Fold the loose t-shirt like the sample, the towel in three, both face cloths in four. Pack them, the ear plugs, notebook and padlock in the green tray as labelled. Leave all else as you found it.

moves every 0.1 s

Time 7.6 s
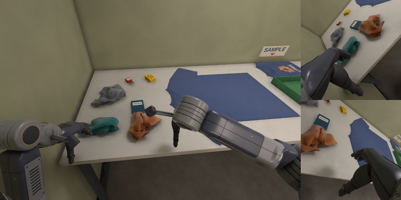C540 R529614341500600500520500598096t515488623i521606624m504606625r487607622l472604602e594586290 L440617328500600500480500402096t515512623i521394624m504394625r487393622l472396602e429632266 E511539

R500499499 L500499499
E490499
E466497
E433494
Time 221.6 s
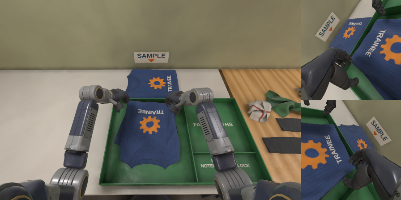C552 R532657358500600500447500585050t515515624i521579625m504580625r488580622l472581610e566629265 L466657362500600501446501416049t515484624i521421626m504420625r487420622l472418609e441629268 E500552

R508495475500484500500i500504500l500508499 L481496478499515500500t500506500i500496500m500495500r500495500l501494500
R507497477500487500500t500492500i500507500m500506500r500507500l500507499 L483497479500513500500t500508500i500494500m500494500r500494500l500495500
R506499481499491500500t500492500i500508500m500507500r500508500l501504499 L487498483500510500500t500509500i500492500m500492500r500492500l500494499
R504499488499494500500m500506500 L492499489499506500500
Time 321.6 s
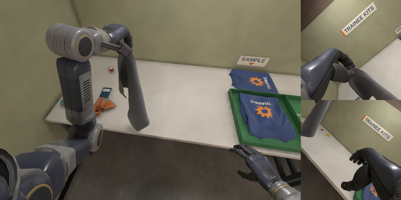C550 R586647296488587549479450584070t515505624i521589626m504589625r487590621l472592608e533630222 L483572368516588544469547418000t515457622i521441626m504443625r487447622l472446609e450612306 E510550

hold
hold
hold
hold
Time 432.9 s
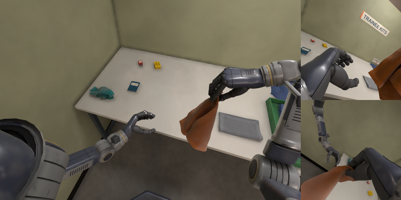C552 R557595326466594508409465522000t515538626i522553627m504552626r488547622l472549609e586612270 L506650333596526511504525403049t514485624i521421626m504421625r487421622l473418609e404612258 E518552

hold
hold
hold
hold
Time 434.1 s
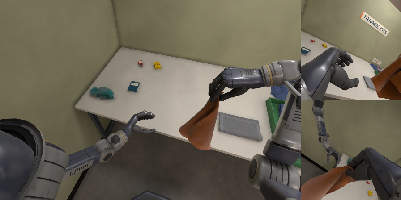C552 R557595326466594508409465522000t515538626i522553627m504552626r488547622l472549609e585612270 L506650333596526511504525403049t514485624i521421626m504421625r487421622l473418609e404613258 E518552

hold
hold
hold
hold
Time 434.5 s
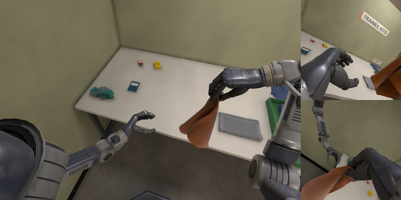C552 R557595326466594508409465522000t515538626i522553627m504552626r488547622l472549609e585612270 L506650333596526511504525403049t514485624i521421626m504421625r487421622l473418609e404612258 E518552

hold
hold
hold
hold
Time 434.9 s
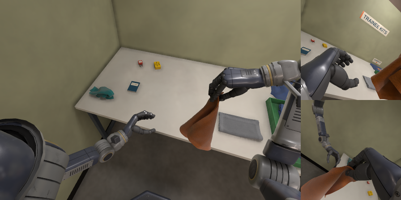C552 R557595326466594508409465522000t515538626i522553627m504552626r488547622l472549609e585612270 L506650333596526511504525403049t514485624i521421626m504421625r487421622l473418609e404613258 E518552

hold
hold
hold
hold
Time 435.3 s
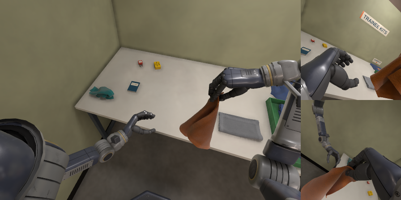C552 R557595326466594508409465522000t515538626i522553627m504552626r488547622l472549609e585612270 L506650333596526511504525403049t514485624i521421626m504421625r487421622l473418609e404613258 E518552

hold
hold
hold
hold
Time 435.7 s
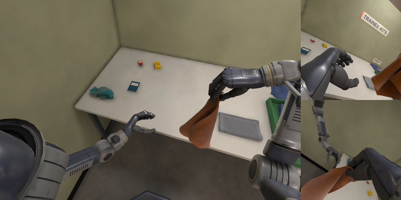C552 R557595326466594508409465522000t515538626i522553627m504552626r488547622l472549609e585612270 L506650333596526511504525403049t514485624i521421626m504421625r487421622l473418609e404612258 E518552

hold
hold
hold
hold
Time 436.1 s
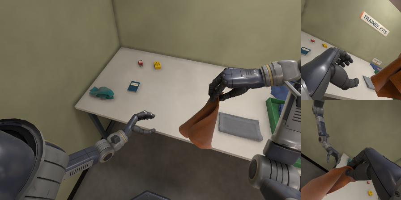C552 R557595326466594508409465522000t515538626i522553627m504552626r488547622l472549609e585612270 L506650333596526511504525403049t514485624i521421626m504421625r487421622l473418609e404613258 E518552

hold
hold
hold
hold
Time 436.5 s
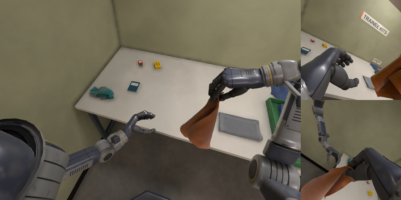C552 R557595326466594508409465522000t515538626i522553627m504552626r488547622l472549609e585612270 L506650333596526511504525403049t514485624i521421626m504421625r487421622l473418609e404613258 E518552

hold
hold
hold
hold
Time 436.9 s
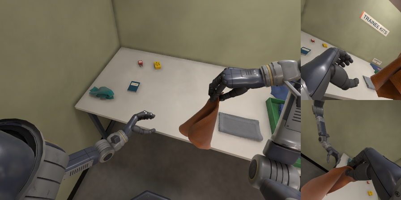C552 R557595326466594508409465522000t515538626i522553627m504552626r488547622l472549609e585612270 L506650333596526511504525403049t514485624i521421626m504421625r487421622l473418609e404612258 E518552

hold
hold
hold
hold
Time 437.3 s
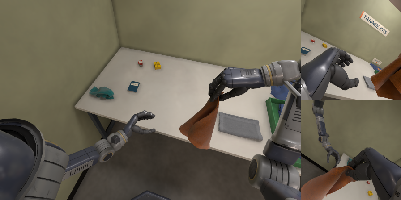C552 R557595326466594508409465522000t515538626i522553627m504552626r488547622l472549609e585612270 L506650333596526511504525403049t514485624i521421626m504421625r487421622l473418609e404613258 E518552

hold
hold
hold
hold
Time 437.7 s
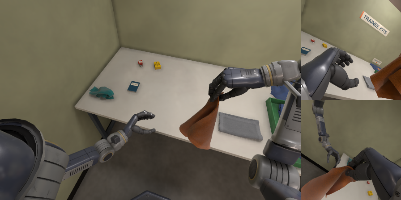C552 R557595326466594508409465522000t515538626i522553627m504552626r488547622l472549609e585612270 L506650333596526511504525403049t514485624i521421626m504421625r487421622l473418609e404613258 E518552

hold
hold
hold
hold
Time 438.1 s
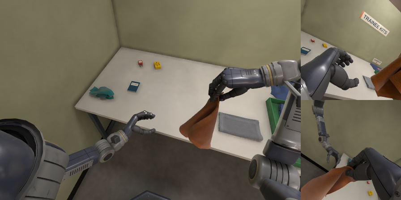C552 R557595326466594508409465522000t515538626i522553627m504552626r488547622l472549609e585612270 L506650333596526511504525403049t514485624i521421626m504421625r487421622l473418609e404613258 E518552

hold
R500499498500503500500
R501499498500507500500e504504492
R502500498501511500500e508506487
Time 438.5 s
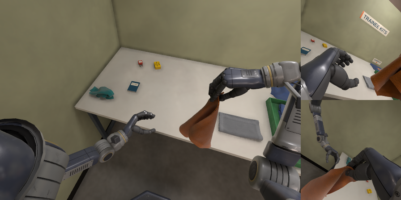C552 R557595326467594509410466527000t515538626i522553627m504552626r488547622l472549609e586613268 L506650333596526511504525403049t514485624i521421626m504421625r487421622l473418609e404612258 E518552

R502500498501514500500e509507485
R502500498500515500500e508507484
R502500498500515500500e507506484
R501500498500515500500e506506484
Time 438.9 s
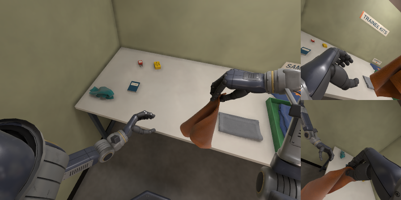C552 R558595326470594517418466546000t515538626i522553627m504552626r488547622l472549609e589616261 L505650333596526511504525403049t514485624i521421626m504421625r487421622l473418609e404612258 E518552

R501500498500515500500
R501500498500515500500
R501500498501515500500
R502501498501515500500
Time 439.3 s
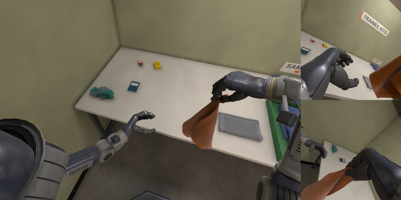C552 R558596326475594524431465564000t514538626i522553627m504552626r488547622l472549609e588619256 L506650333596526511504525403049t514485624i521421626m504421625r487421622l473418609e404613258 E518552

R502501498500515500500
R502501498500515500500
R501501498500515500500
R501501498500515500500
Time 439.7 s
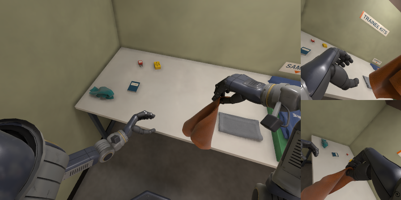C552 R560596326481594529448465578000t514539626i522553627m504552626r488547622l472549609e585622253 L506650334596526511504525403049t514485624i521421626m504421625r487421622l473418609e404613259 E518552

R501501498500515499500
R502501497500515499500
R502501497500515500500
R501501498500515500500
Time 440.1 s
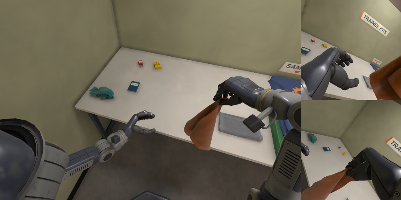C552 R561597325488594532467466588000t513539626i522553626m504552626r488547622l472549609e582625250 L506650334596526511504525403049t514485624i521421626m504421625r487421622l473418609e404613259 E518552

R501501498500515500500
R502501498500515500500
R502501498500515500500
R502501497499515500500
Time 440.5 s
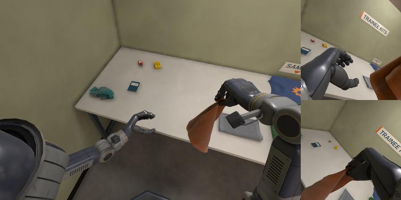C552 R562598325495594534488465593000t513539626i522553626m504552626r488547622l472549609e578626249 L506650334596526511504525403049t514485624i521421626m504421625r487421622l473418609e405613259 E518552

R501502497499515500500
R502502498499515501500
R502502498499515501500
R502502498499515500500
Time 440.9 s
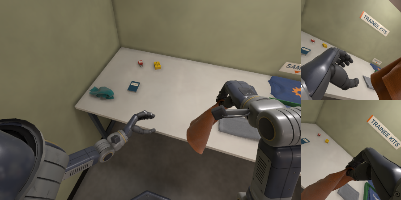C552 R563599325502594533511467594000t513539626i522552626m504553626r488547622l472549609e576627250 L506650334596526511504525403049t514485624i521421626m504421625r487421622l473418609e405613259 E518552

R502502498499515500500
R502502498499515500500
R502503498499515500500
R502503498499515501500m501490495
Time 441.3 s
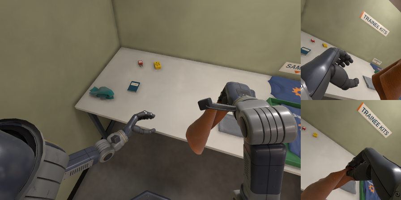C552 R564600324509595530532469589000t512539626i522552626m504553626r488547622l472549609e574626253 L506650334596526511504525403049t514485624i521421626m504421625r487421622l473418609e405613259 E518552

R502503497499515501500
R503503497499515500500
R503503498499515500500
R502503498499515501500
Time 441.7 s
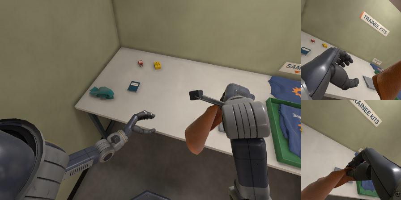C552 R565602324515595526552470580000t512539626i522552626m505553626r488547622l472549609e572625256 L506650334596526511504525403049t514485624i521421626m504421625r487421622l473418609e405613259 E518552

R502504498499515501500
R503504498498515501500e488498508
R503503498498515501500e473502505
R503504497499515500500t507534485e465505501
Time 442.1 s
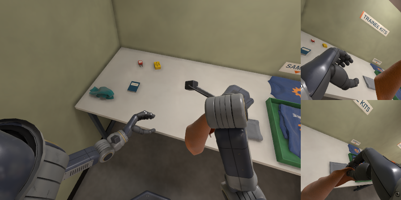C552 R566604323518596520570473566000t512539625i522552626m505553626r488547622l472549609e566625260 L506650334596526511504525403049t514485624i521421626m504421625r487421622l473418609e404613259 E518552

R503505497499515500500e466504499
R503504497499515500500e469501499
R503504497499515500500e472499500
R504505497499515501500e474498501
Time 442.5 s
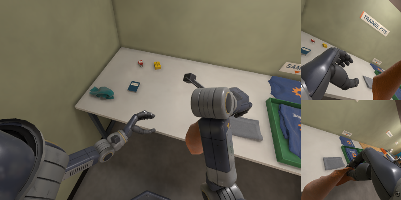C552 R568606322522597514583474549000t511539625i522551626m505553626r488547622l472549609e552626259 L506650334596526511504525403049t514485624i521421626m504421625r487421622l473418609e405613259 E518552

R504504497499515501500e476496501
R503503498499512500500e481496501
R502502498500508500500
R501501498500504500500e494499501
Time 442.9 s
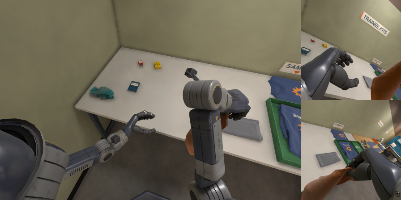C552 R569607322523597509591475533000t511539625i522551626m505553626r488547622l472549609e544624260 L506650334596526511504525403049t514485624i521421626m504421625r487421622l473418609e405613258 E518552

R501500498
hold
hold
hold
